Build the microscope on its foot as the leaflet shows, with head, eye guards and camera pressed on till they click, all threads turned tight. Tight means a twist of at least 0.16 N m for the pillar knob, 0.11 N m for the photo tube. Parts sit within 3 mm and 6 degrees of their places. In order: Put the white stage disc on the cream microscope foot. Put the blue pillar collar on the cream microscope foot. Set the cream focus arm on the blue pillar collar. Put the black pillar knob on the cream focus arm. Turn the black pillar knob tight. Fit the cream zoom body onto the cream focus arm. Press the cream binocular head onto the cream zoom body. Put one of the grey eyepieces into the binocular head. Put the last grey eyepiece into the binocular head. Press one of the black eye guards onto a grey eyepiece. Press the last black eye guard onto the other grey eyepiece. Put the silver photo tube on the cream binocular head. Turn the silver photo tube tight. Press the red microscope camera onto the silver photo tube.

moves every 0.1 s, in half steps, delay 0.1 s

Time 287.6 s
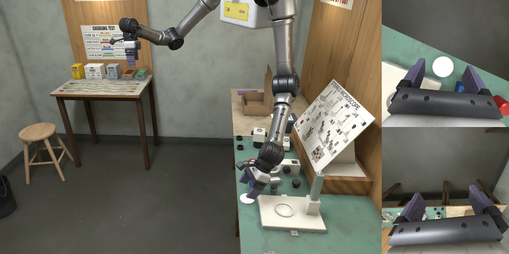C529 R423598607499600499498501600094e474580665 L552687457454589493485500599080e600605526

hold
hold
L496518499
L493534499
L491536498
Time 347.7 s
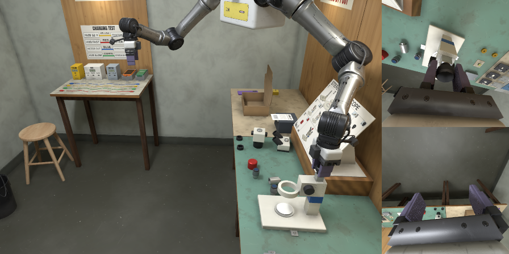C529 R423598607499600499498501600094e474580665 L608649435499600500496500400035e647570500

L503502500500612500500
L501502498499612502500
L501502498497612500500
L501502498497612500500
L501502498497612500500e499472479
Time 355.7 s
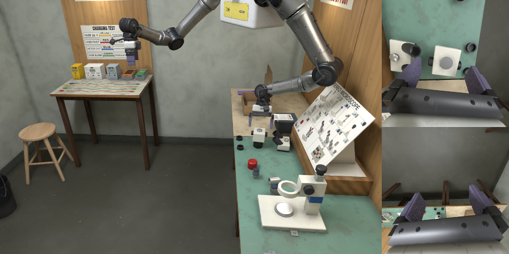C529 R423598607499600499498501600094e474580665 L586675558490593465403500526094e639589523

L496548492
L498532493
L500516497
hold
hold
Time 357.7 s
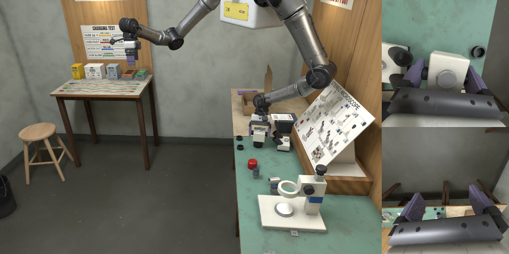C529 R423598607499600499498501600094e474580665 L585684556492593465403501525082e635592524

L501406432499472502500
L500402413499464502500
L498408406500462500500
L497414403498462499500
L499414402497460500500
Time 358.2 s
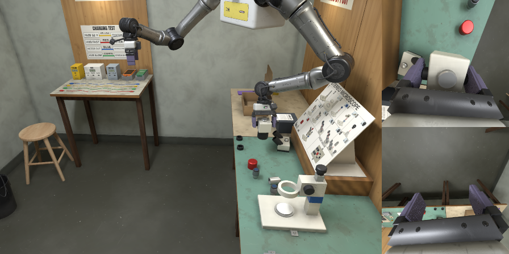C529 R423598607499600499498501600094e474580665 L585660537501594465400501499082e643580510

L500416403497458500500
L500418400499460502500
L497418401500460500500
L498416399498460499500
L499418402498460499500
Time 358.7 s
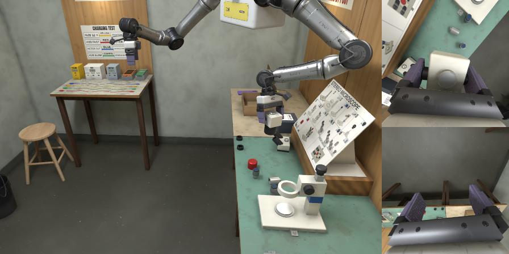C529 R423598607499600499498501600094e474580665 L585638510514594468408501461082e646563491

L500418403497460500500
L500424410497462500500
L498432419498466499500
L495432419498466499500e528468510
L494424411497464500500e554532558
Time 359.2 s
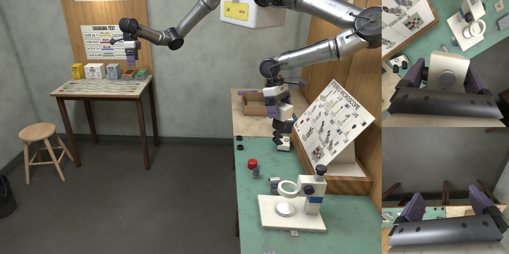C529 R423598607499600499498501600094e474580665 L585617486525593475428501431082e642537474

L499420405499460502500e542542554
L498420396497458500500e509522517
L497436388497456500500e485508490
L497470385498454499500
L496514395498456499500
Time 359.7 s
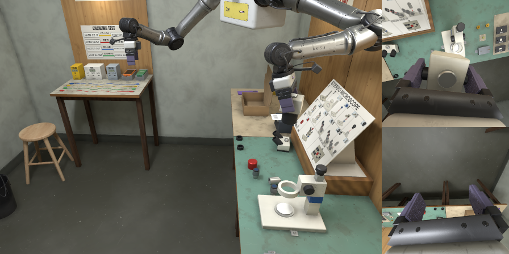C529 R423597607499600499498501600094e474580665 L584598460533593486459500409082e649542481

L496564415498464499500
L496602441497476500500
L497620462497486500500
L499622476497490500500
L500622484
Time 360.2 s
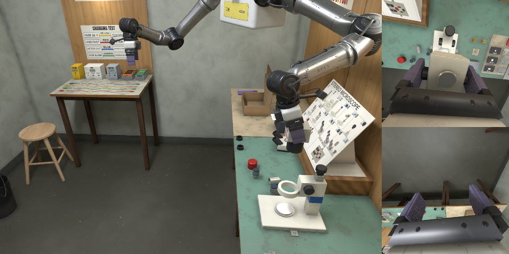C529 R423598607499600499498501600094e474580665 L584617440536593496487500401082e637545473

L498614493500498500500
L498594499
L498568499
L498544499
L497524500
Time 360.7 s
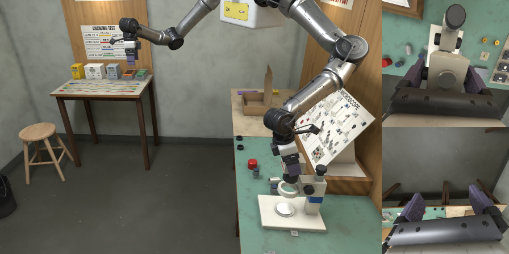C529 R423597607499600499498501600094e474580665 L584645438536593497490501400082e628561476

hold
hold
L500496497
hold
hold
hold
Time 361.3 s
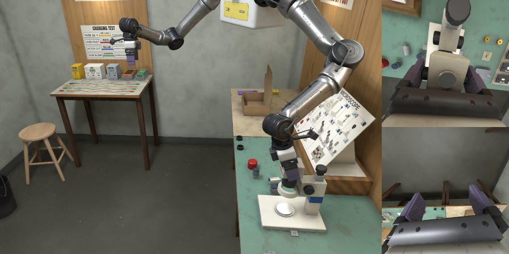C529 R423598607499600499498501600094e474580665 L584649438536593497490500401082e627564477

hold
hold
L500496497
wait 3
L501500498
L503506500
L503510500
L498512499
L497510498
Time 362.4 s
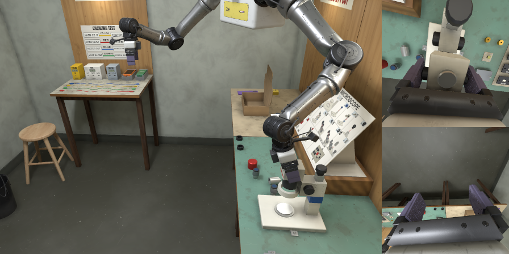C529 R423598607499600499498501600094e474580665 L584651438536593497490500401082e626565478

L498508499
L501510498
L500510500
L498506499
hold
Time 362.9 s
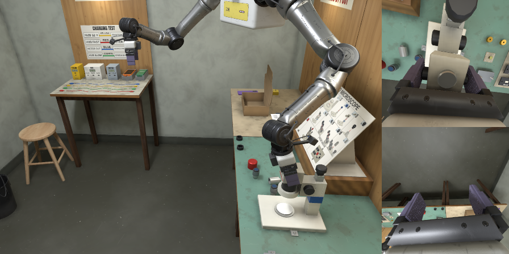C529 R423598607499600499498501600094e474580665 L584654438537593497490501401082e624567478

L500498500
hold
L500498497
L498514499
L500528500
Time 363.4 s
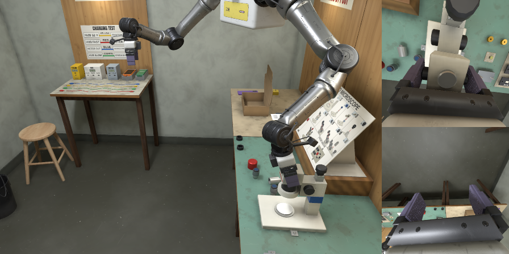C529 R423598607499600499498501600094e474580665 L584655438536593497490500401082e624568479

L500530500
L498524499
L498518499
L500514497
L501506498
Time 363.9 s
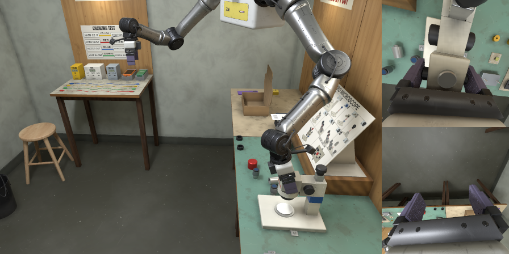C529 R423598607499600499498501600094e474580665 L584663438536593497490500401082e620573481

hold
hold
L501502498499500502512
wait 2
L500502500
hold
